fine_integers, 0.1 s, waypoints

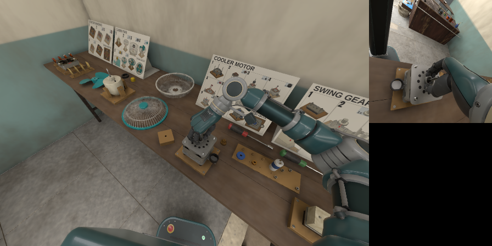R 417 8 132, 1 2 -100, -60 80 1, 21, tips 15 29 124, 24 63 125, 6 67 125, -10 43 56, -22 42 51. Base. Camera 129 14 559, 63 13 -76, 20 -98 0
41675,843,13164,-9973,29631,318,2107,1502,2858,12403,2414,6267,12522,581,6662,12465,-1046,4302,5582,-2185,4167,5106,0,0,0

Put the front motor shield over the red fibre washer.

41681,745,13061,-9965,29611,402,693,1604,3261,12301,2328,6056,12418,580,6450,12352,-1070,4337,5555,-2142,4164,5114,-2,14,0
